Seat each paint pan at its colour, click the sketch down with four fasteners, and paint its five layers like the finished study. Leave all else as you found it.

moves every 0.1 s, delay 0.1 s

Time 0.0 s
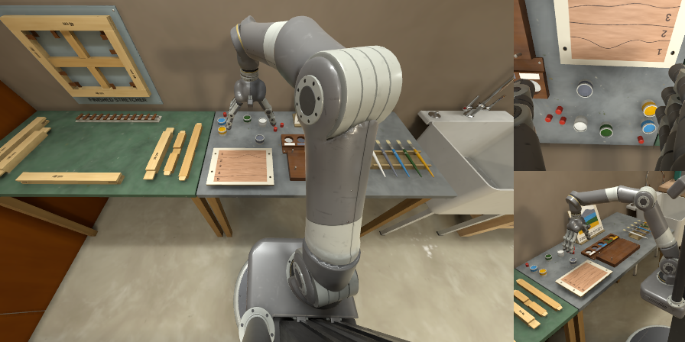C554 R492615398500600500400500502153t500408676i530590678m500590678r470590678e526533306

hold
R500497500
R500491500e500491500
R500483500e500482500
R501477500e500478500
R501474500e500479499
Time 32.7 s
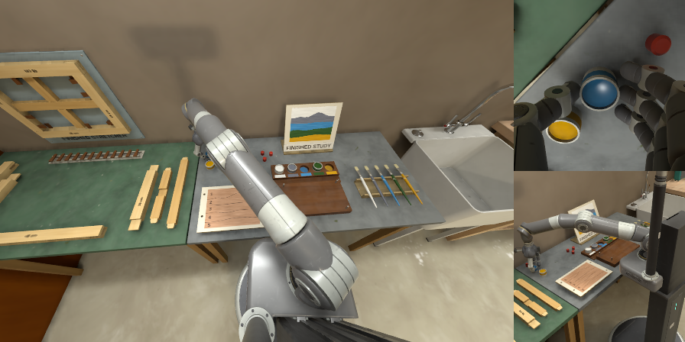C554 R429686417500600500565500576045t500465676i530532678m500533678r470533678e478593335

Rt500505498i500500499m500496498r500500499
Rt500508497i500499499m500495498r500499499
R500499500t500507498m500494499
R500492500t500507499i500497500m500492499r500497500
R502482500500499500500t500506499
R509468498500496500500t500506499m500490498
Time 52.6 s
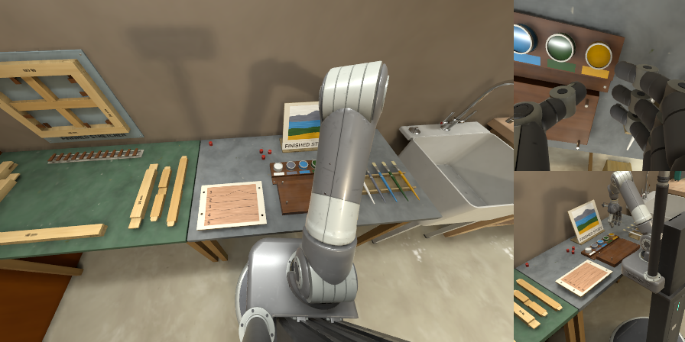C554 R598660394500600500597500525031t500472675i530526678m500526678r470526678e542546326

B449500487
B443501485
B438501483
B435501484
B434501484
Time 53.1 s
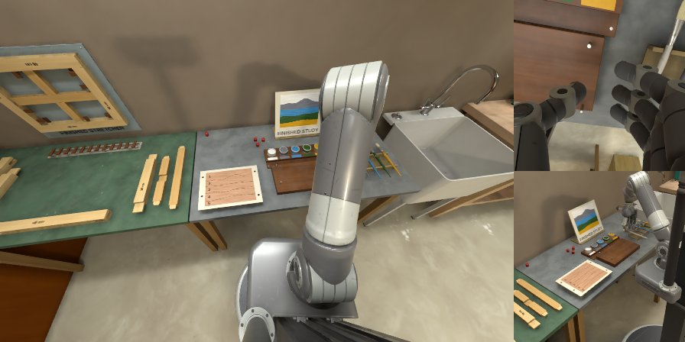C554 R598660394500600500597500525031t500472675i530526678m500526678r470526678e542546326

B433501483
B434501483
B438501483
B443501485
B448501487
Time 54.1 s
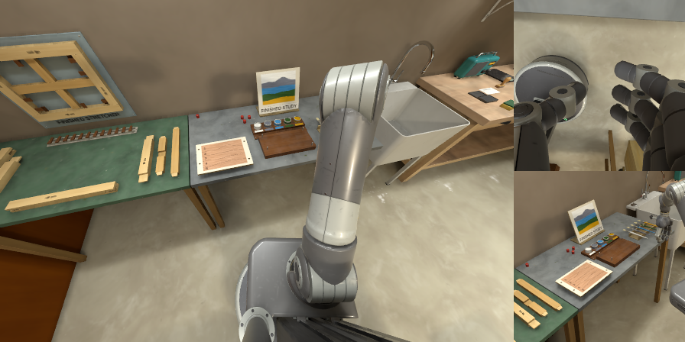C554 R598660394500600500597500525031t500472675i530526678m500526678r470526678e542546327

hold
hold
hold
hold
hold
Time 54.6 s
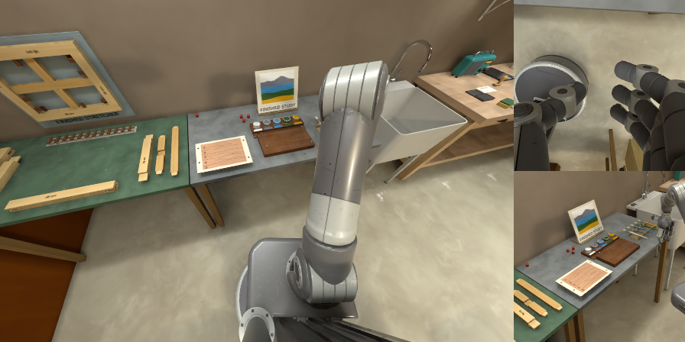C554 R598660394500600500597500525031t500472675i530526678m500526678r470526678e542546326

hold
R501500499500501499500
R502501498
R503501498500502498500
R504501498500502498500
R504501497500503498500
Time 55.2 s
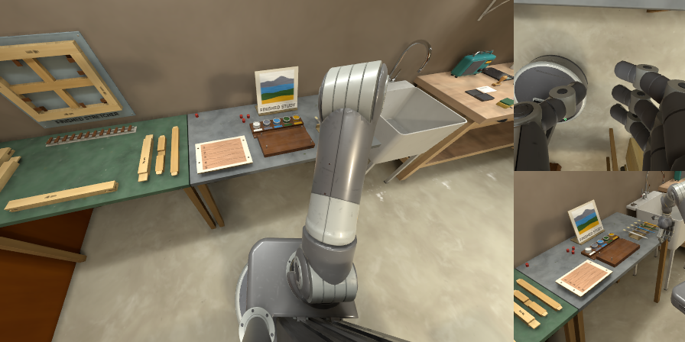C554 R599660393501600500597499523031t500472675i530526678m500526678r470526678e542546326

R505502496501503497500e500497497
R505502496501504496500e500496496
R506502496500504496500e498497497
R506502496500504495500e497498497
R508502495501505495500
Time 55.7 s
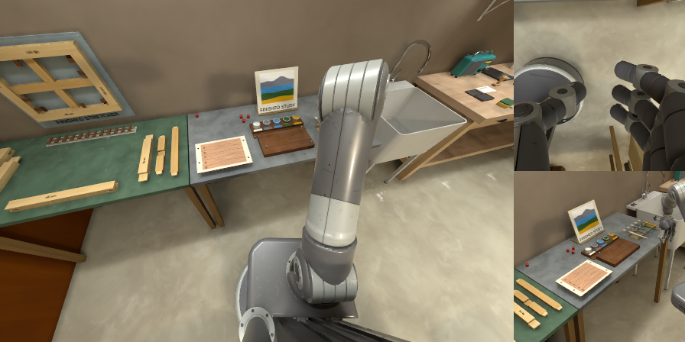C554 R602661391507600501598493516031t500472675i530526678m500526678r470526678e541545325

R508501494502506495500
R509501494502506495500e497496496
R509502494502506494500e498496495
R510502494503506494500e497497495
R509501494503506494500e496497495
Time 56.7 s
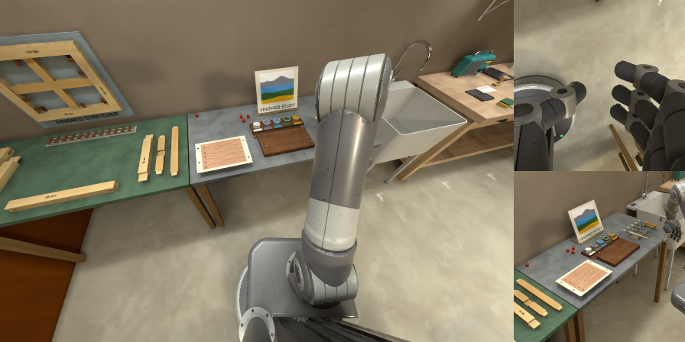C554 R613663385529595507595471491031t500472675i530526678m500526678r470526678e538541320

R507500495507507494500e495496494
R506500496508507494500e496495493
R505499496508506495500e496495493
R503499497509506496500e495495493
R502499498510506496500e495496493
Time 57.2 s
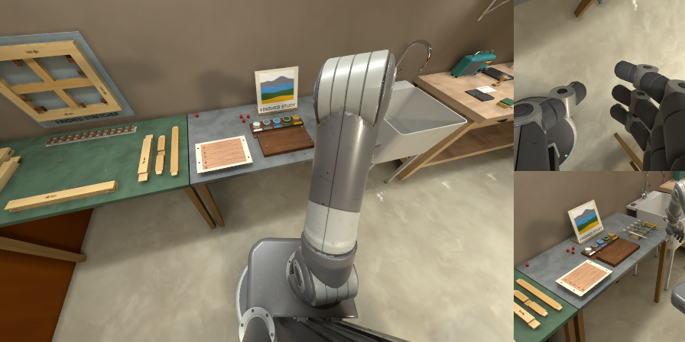C554 R617663383540590515590464474031t500472675i530526678m500526678r470526678e536538316

R500499497510506497500e496496492
R498500498511506498500
R496499499512505499500e496495492
R493500500513504499500e498494490
R491501501514503501500
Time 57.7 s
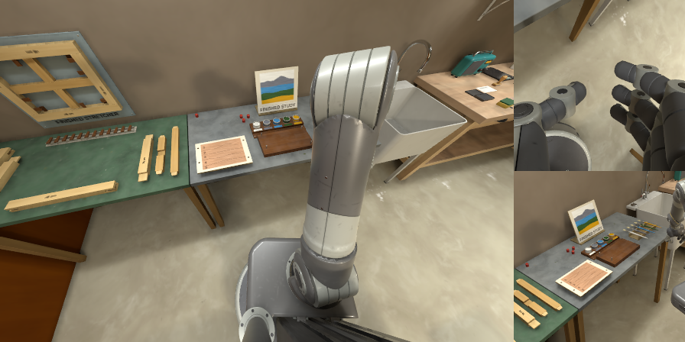C554 R617662382547584528584467457031t500472675i530526678m500526678r470526678e533536312

R487502504514502502500
R485502509513499502500
R483503514512496501500e498501502
R485504517511493499500e498504507
R484505520510490497500e500506511
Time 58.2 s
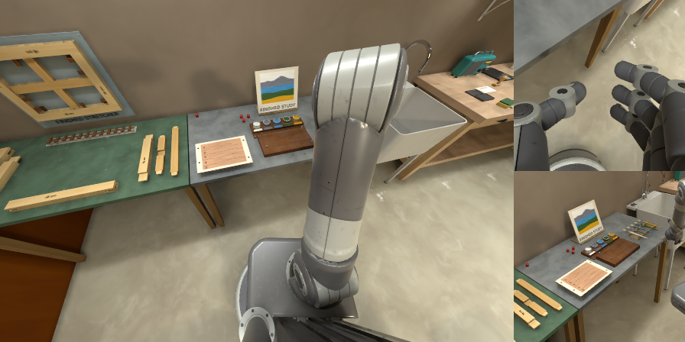C554 R610662386545576546584480450031t500472675i530526678m500526678r470526678e532535310

R486505522509489495500e503508513
R488504523508489493500e504509515
R490503522508489491500e505510516
R490502520508489490500e505511517
R490502517508490489500e505512517
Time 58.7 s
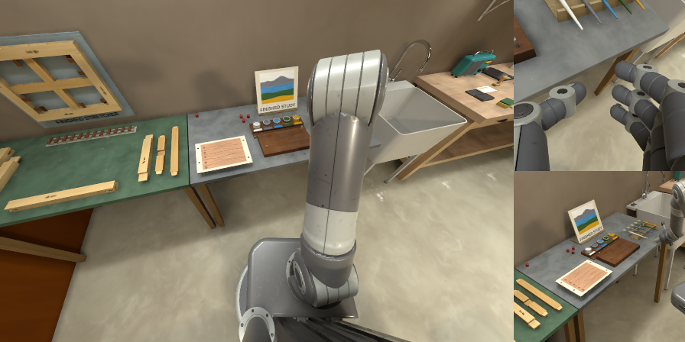C554 R602665399541561568591478465031t500472675i530526678m500526678r470526678e533539317

R490502514508491489500e506512517
R491501512507492488500e507513517
R493500510507493487500e508513516
R493499508507493486500e508514516
R493499505506494486500e509514516
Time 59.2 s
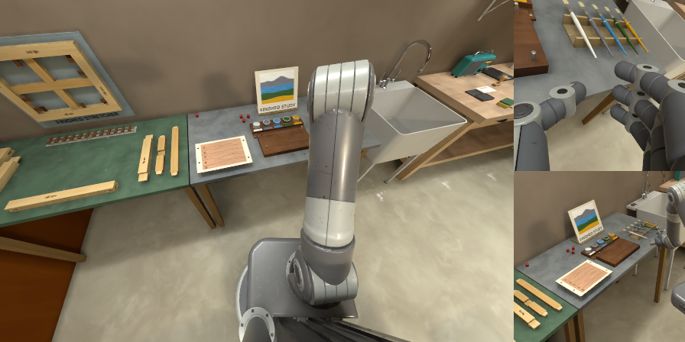C554 R597665407540542581589462476031t500472675i530526678m500526678r470526678e536546326

R493499503506495485500e509514516
R493499501505495484500e510515515
R492499499505496484500e510515514
R489500498504496484500e510516514
R480503497503495484500e510516514
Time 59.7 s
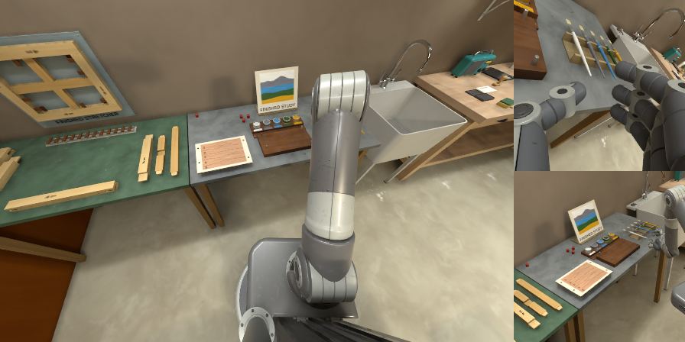C554 R593664408541524588578441479031t500472675i530526678m500526678r470526678e541553334

R462509498501491486500e510517514
R435517500500484490500e508516514
R410520499499477496500e504515512
R397519494498474502500e501512509
R395512489499474506500e501510507
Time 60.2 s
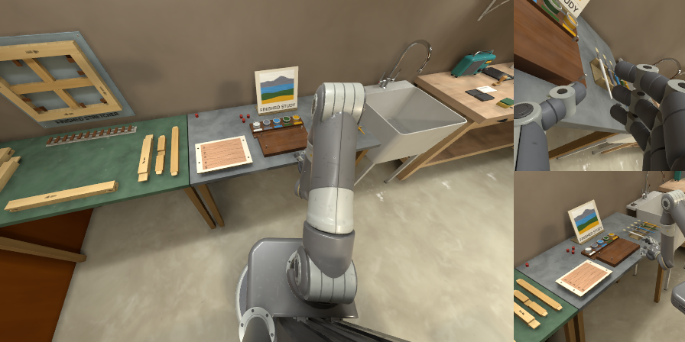C554 R564670407523513596565424495031t500472675i530526678m500526678r470526678e545562341

R402506485500476508500e501508506
R416500487499482512500e501506504
R434498492497490517500e502503502
R452498499495497521500e502501500
R465500505493503524500e503500499
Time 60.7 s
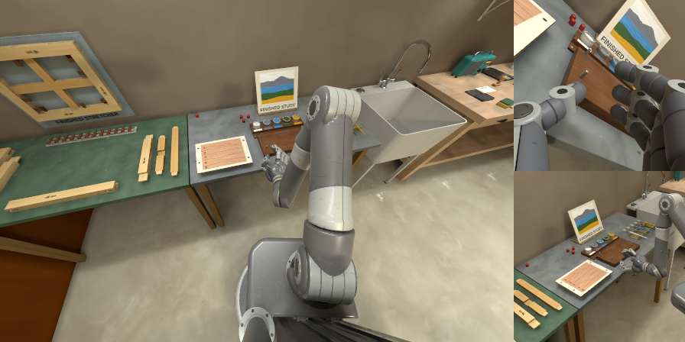C554 R515673402487515598576438520031t500472675i530526678m500526678r470526678e545566344

R472500508491507525500e503498498
R474500507490508526500e503497498
R472499505490508526500e503497498
R472498503490508525500e503497498
R472497502490508524500e503496497
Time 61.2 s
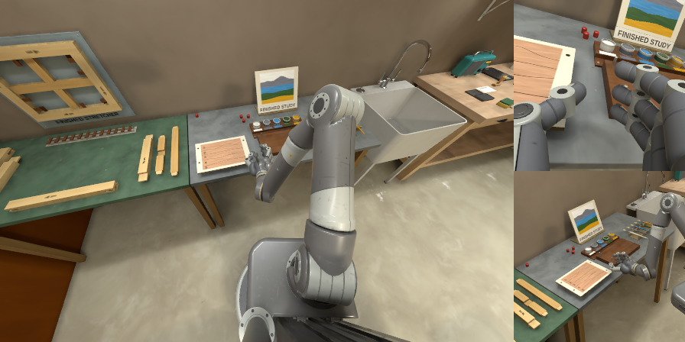C554 R498673405489525596597483515031t500472675i530526678m500526678r470526678e546565343

R471495500490507523500e503496497
R471494498490507523500e504496497
R471494497490507523500e504497497
R473493495490507522500e504498497
R475493493490508521500e505499499
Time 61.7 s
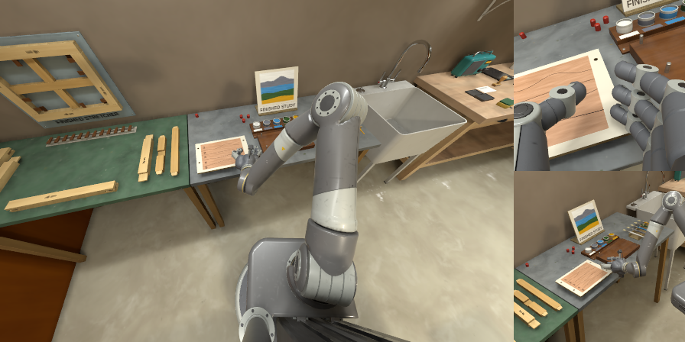C554 R482670404490538592596529499031t500472675i530526678m500526678r470526678e548564342

R478493492491509521500e506501500
R481494491491509520500e506502500
R484495490491509519500e507501500
R486494490491509518500e507502500
R487494490491509517500e507502500
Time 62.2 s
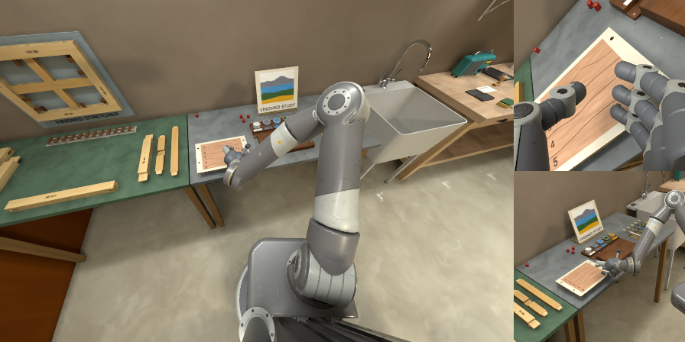C554 R471667399488550586575561475031t500472675i530526678m500526678r470526678e550564342

R488494490492509516500e507503501
R489494490492509515500e506503501
R490494491493508514500e506502500
R490494491493507512500e505502500
R491494491494507511500e505502501
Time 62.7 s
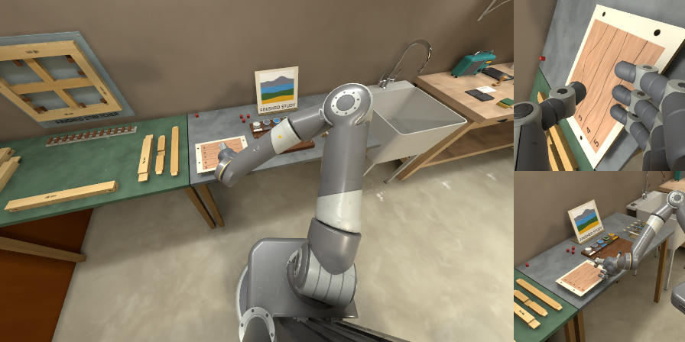C554 R464664394486559580548574454031t500472675i530526678m500526678r470526678e554565342

R492494492494507511500e505502500
R493494493495506509500e505502500
R494495494495505508500
R494495494496504507500
R495496495497503506500
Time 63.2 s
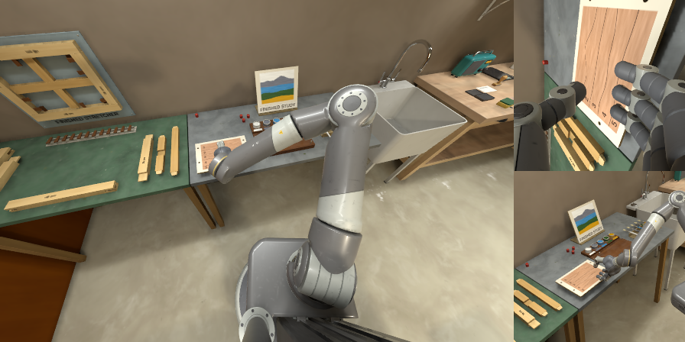C554 R460661389484564575527576441031t500472675i530526678m500526678r470526678e556566342

R496497496497503505500e503502501
R497498497497502504500e503503502
R498498498498501503500
R499498498
R500499499500501500500
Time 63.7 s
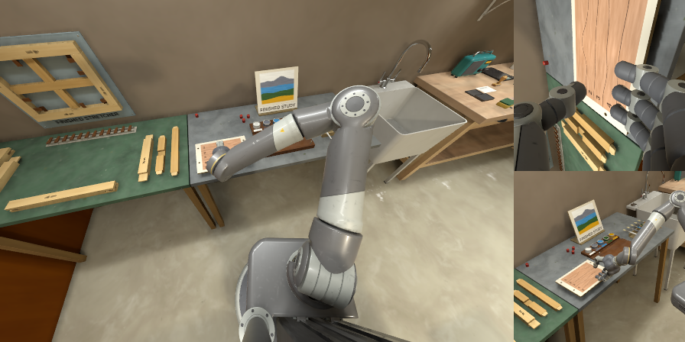C554 R457660387481567572517574435031t500472675i530526678m500526678r470526678e557567342

hold
R500500500500500500500
hold
hold
R500505500
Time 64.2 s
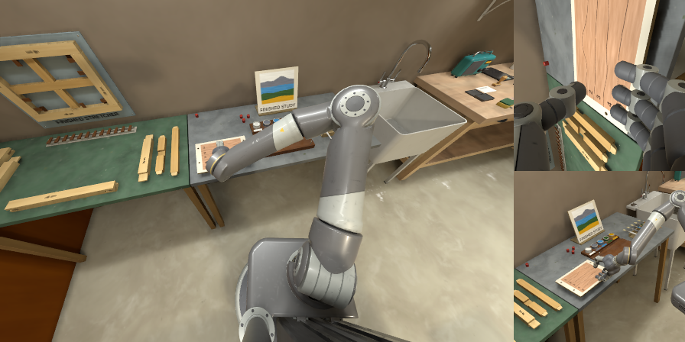C554 R457659387481567572517574435031t500472675i530526678m500526678r470526678e557566342

R500511500
R500519499e497514509
R500528498e495522514
R501534498
R501535499
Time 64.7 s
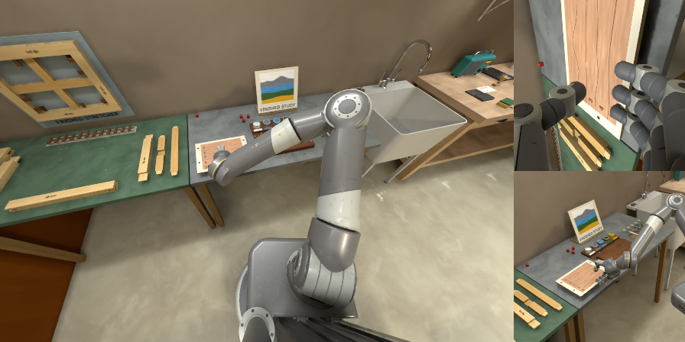C554 R457667387482567572517574435031t500472675i530526678m500526678r470526678e555572346

R500528498
R500519499
R501510499e500510505
hold
hold
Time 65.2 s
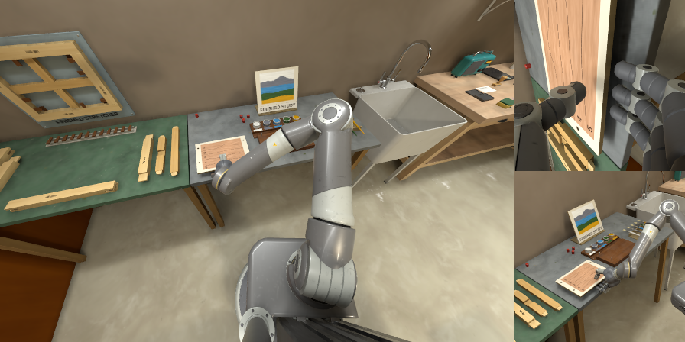C554 R458681386482567572517574435031t500472675i530526678m500526678r470526678e552581351

hold
R498506504
R496511508
R495510511
R495506512
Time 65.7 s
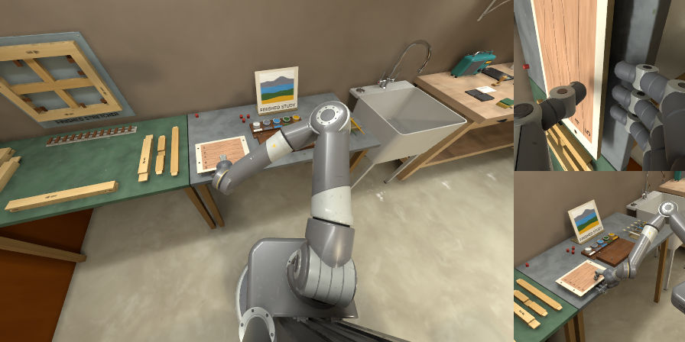C554 R457683388482567572517574435031t500472675i530526678m500526678r470526678e551584352

R496503512
R498501511501500500500t500503500i500497500m500497500r500496500
R500499504506500502500t500504499i500498500m500499500r500498500
R501498497512500503500t500515495i500492498m500493498r500492498e496513505
R501497495516500504500t500502500i500500501m500500501r500500501
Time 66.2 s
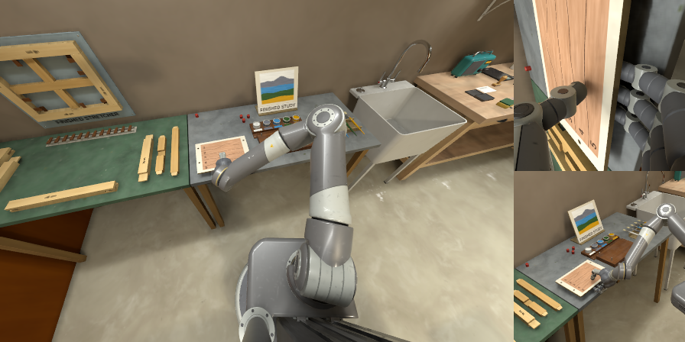C554 R455685393481564574516577438028t500473675i530524678m500524678r470524678e550586354

R501496497516500504500t500510497i500494499m500494499r500494499
R500495497516500504500t500518492i500489496m500489496r500489496
R500495497516500504500t500525488i500485494m500485494r500484494e497532509
R500496497516500504500t500524487i500485494m500486494r500485494e506545510
R501496497516500504500t500518490i500488495m500489496r500488495e507551507
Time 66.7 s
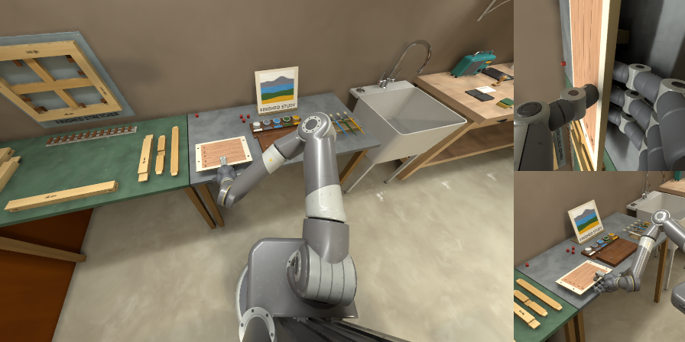C554 R456682392477538589510592463005t500488670i530517676m500517675r470516676e547598358

R501496497516500504500t500521488i500487495m500488496r500487495e508553504
R500496498515500504500t500525486i500484494m500484495r500484494e508548502
R501498499510500503500i500484495
R500499499r500484495
R500498500i500486495m500486495r500485495
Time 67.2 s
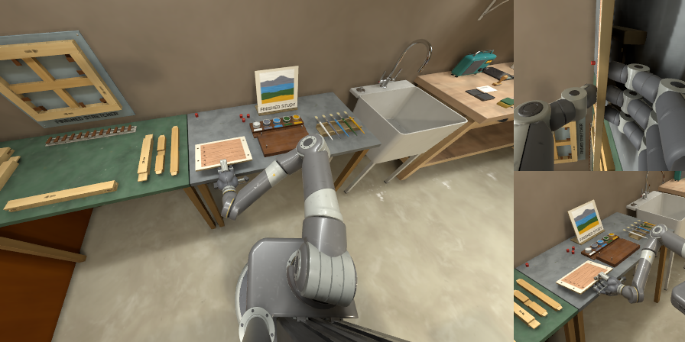C554 R456679390475514596503599487004t500488671i530515675m500515675r470515675e551620359

R501499500t500528484i500485495m500486495
Rt500530481i500484494m500485494r500484494
Rt500532480i500482493m500483494r500482493
hold
hold
R500496499503500501500e502510499
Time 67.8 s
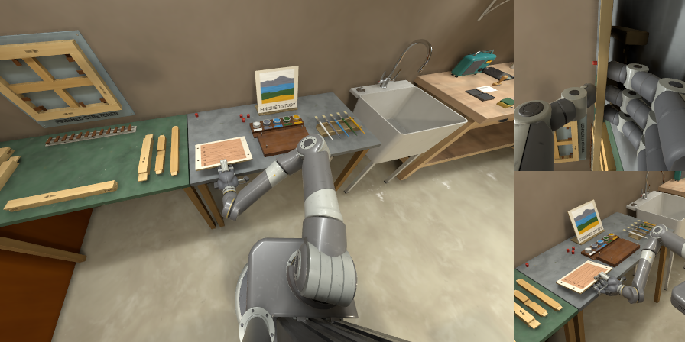C554 R456679391475513596503599487004t500488672i530514676m500514676r470514676e551620359

R500492499506500502500e508516499
R502488499508500502500e509521497
R504485500510500502500e512523496
R510484502510500503500e518518495
R518486505507500502500e525511493
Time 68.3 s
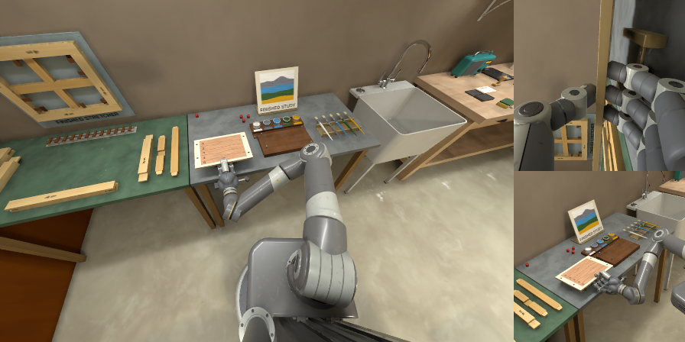C554 R457674390475501597501600499004t500487672i530514676m500514676r470514676e555629358

R529491509504500501500e538504490
R538497512e549503485
R543499513e554502480
R544499514e549494479
R543500514e543488479
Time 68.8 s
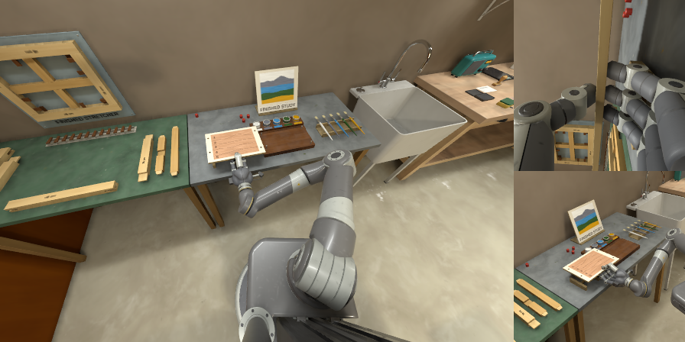C554 R475671396475497597499600502004t500487672i530514676m500514676r470514676e577631351

R542500514502500500500e539485479
R543500513e536480479
R544499514e536483475
R543499514t500533478i500483493e534483474
R543499514e532483473
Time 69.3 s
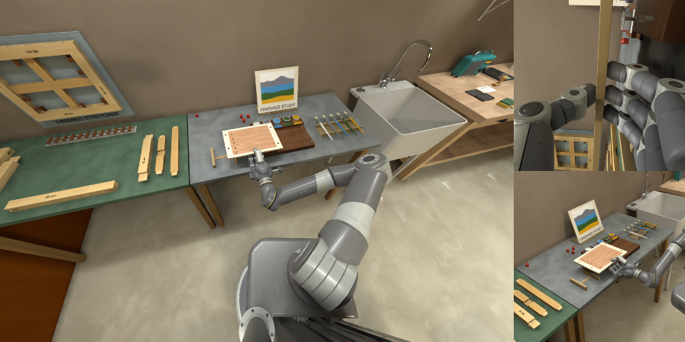C554 R499671404475497597499600503004t500487672i530514676m500514676r470514676e599623339

R543500514e529486472
R544499514e529490469
R543498514e528491468
R543500514e527496466
R543499514e523494468
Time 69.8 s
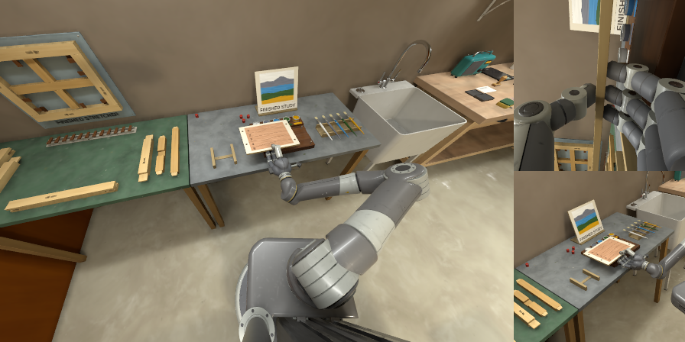C554 R523672412475497597499600503004t500487672i530514676m500514676r470514676e614615323

R543499513e522497467
R540499513e520501468
R537500512e516505472
R529503509e511506480
R519507506e508514485
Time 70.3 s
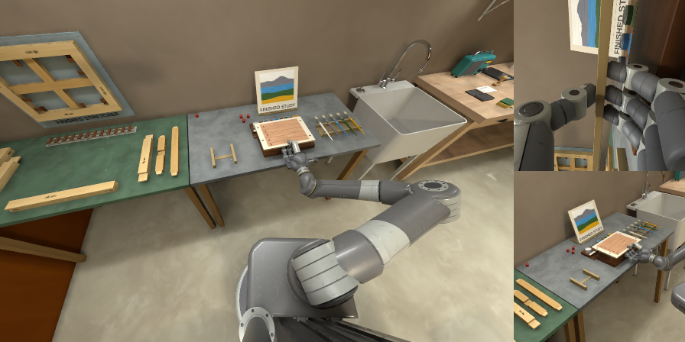C554 R545672419475497597499600503004t500487672i530514676m500514676r470514676e625614306

R509509504e506520489
R503509502e504517494
Re502511496
hold
hold
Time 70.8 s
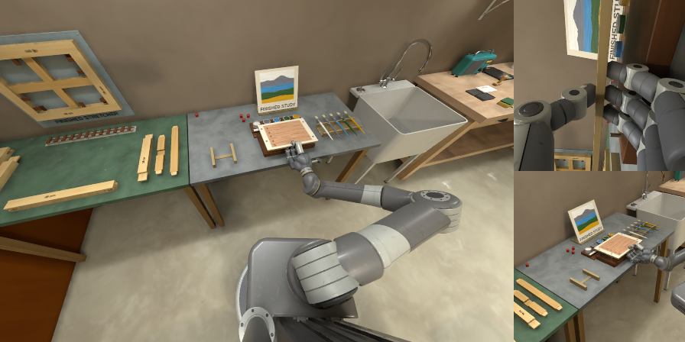C554 R549675421475496597499600503004t500487672i530514676m500514676r470514676e627620301

hold
hold
hold
hold
R500500500
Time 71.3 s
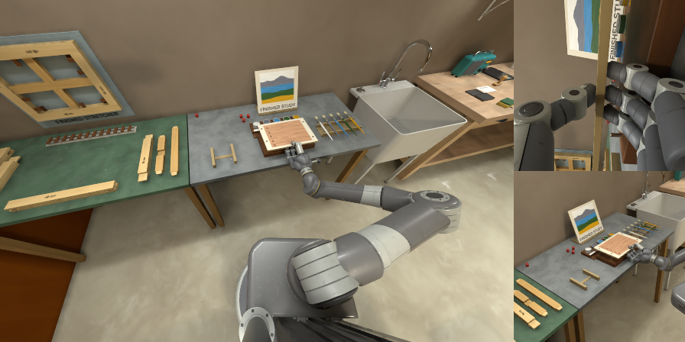C554 R549675421475497597499600503004t500487672i530514676m500514676r470514676e627620301

R500501499499500500500
R501502497495500499500
R501503497494499499500
R501503499
R500503500500500500500t500534477i500483494r500483494
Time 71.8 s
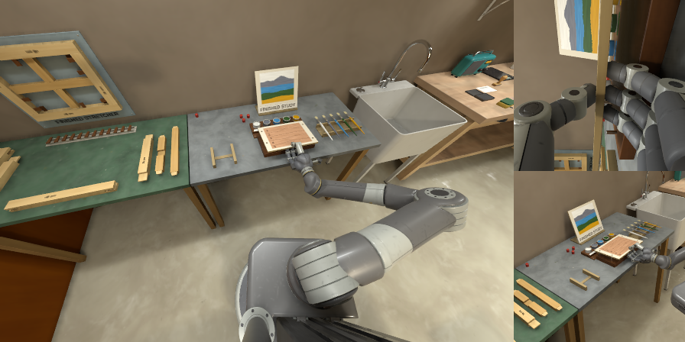C554 R549677420475504597500600496004t500487672i530514676m500514676r470514676e627616301

R500503501
R499502501
R499501501
R500501501500500500500
R500500501
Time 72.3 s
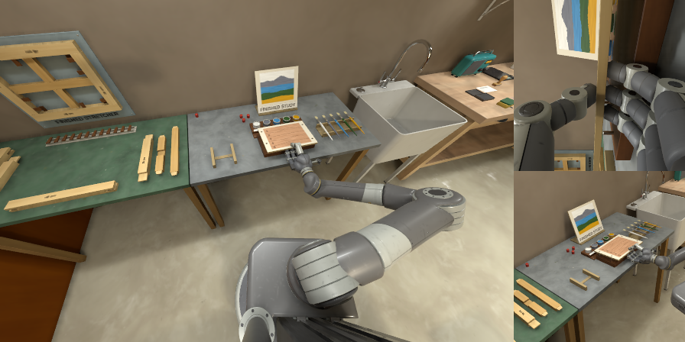C554 R549678420475504597501600496004t500488672i530514676m500514676r470514676e627617302

R500500501500500500500
R500500500500500500500
R501501499500500500500
hold
R500499500
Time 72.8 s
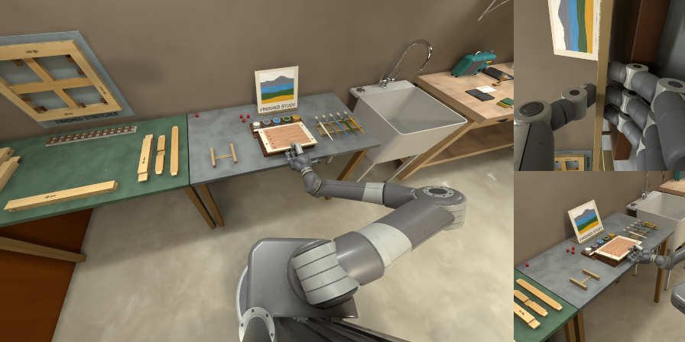C554 R549679420475506597501600494004t500488672i530514676m500514676r470514676e627616302

hold
hold
hold
R500499500498500499500
R500499500495500498500t500527484i500487496m500487496r500487496
R499501500t500510496i500496499m500496499r500495499
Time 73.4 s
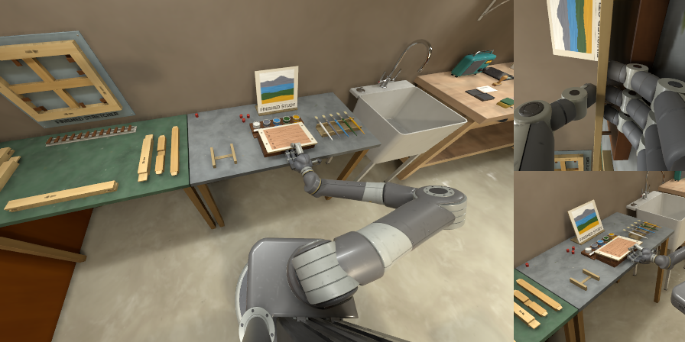C554 R549679421475508596502600492004t500488672i530514676m500514676r470514676e627614303

R499503499t500499500i500499500m500499500r500499500
R500505500496500499500t500501500i500499500m500499500r500499500
R500506501489500497500t500501499i500499499m500500499r500500499
R499507502484500496500t500501499i500500499
R499508503482500496500t500500499i500502500m500502500r500502500
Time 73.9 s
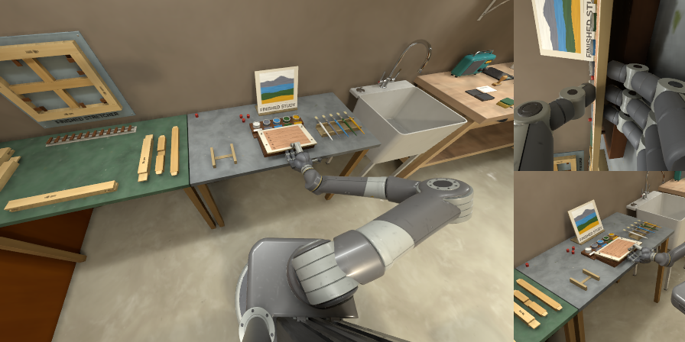C554 R549681421475519595505598482007t500485673i530515677m500515676r470515677e625606305

R499505503482500495500i500501500m500501500r500501500
R499504503482501495500t500498500i500502500m500502500r500502500
R499503503482501495500i500502499r500502499e460444520
R499501504483500496500m500501499
R499499502489500497500
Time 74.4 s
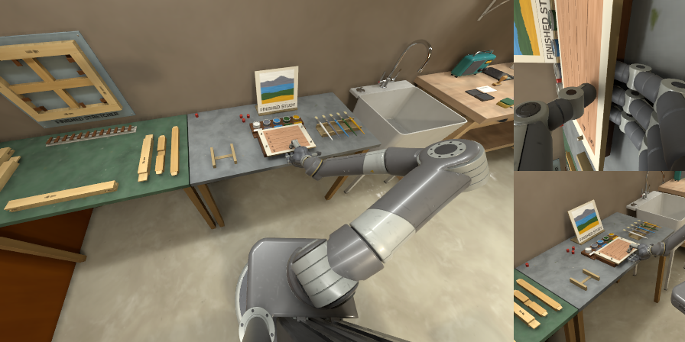C554 R548685422478548585512588454011t500484672i530518677m500518676r470518677e610578314

R500499501
R501500500i500499500
Rr500499500
Ri500498500m500499500
R500500498t500500499i500499500
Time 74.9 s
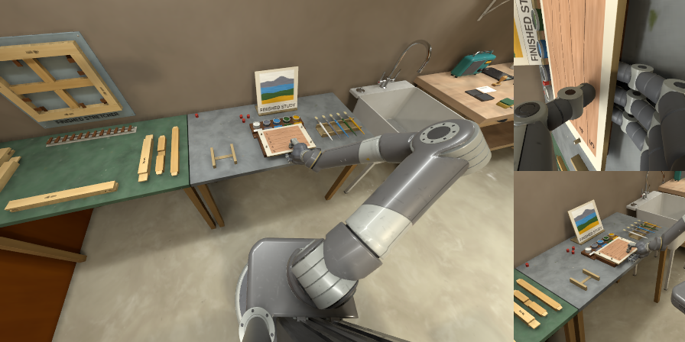C554 R548686422480559578515581443014t500483673i530520676m500520676r470520676e603571317

R502499493499500500500
R503496487497500499500t500495500i500504500m500504500r500504500
R504486486492500498500t500488502i500509501m500509501r500508501e481468489
R503477488487499496500t500488503i500510501m500511501r500510501e463452488
R498475494485491490500t500491503i500507501m500506502r500507501e446447493
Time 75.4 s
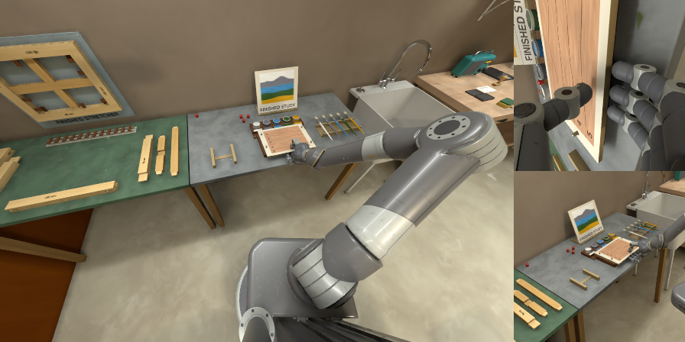C554 R550682417481566573517575437025t500477673i530524677m500525677r470524677e599564314

R493477499485482485500t500495502i500502501r500503501
R493482501488476483500
R493487501491473482500m500499500
R494491501492471482500
R493492501491470482500
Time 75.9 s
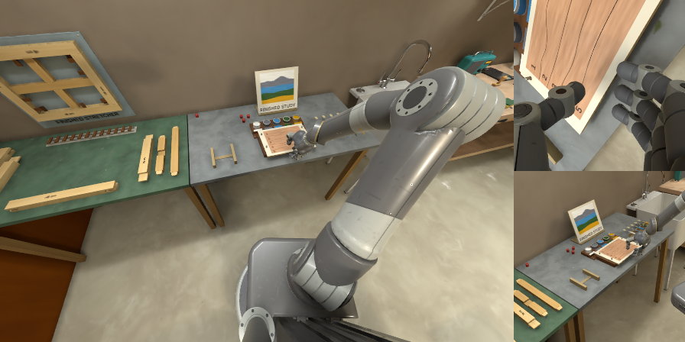C554 R547673416480585549561550438036t500470675i530528678m500529678r470529678e572544313

R491493500491471481500
R490494500492471481500
R488495500492471482500
R487496500493470483500
R486497500495468487500
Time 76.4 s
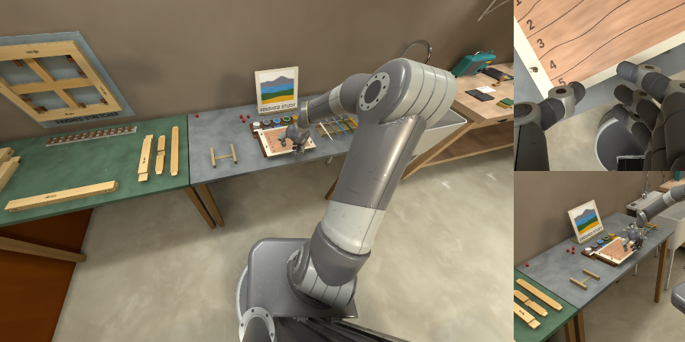C554 R542670415490596526597516479036t500470675i530528678m500529678r470529678e558542318

R485497499496467491500e503506507
R484498498497466493500e507507506
R483498498497466494500
R481499498497466495500
R480499498497466495500
